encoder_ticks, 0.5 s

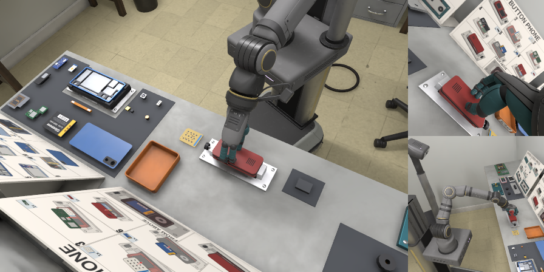R joints 92 -40 111 98 52 34 -19, 481 300 55, 0 1 -100, 93 36 0, 19, tips 13 24 104, 18 55 105, 3 56 105. Torso joints 468. Base. Camera 696 548 626, -28 -48 -83, -79 61 -9
3090,1594,3314,3164,2640,2439,1830,19,13,24,104,18,55,105,3,56,105,468,0,0,2048

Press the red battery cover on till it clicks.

3098,1586,3332,3173,2651,2424,1820,19,13,23,104,18,56,105,4,57,105,467,0,0,2048
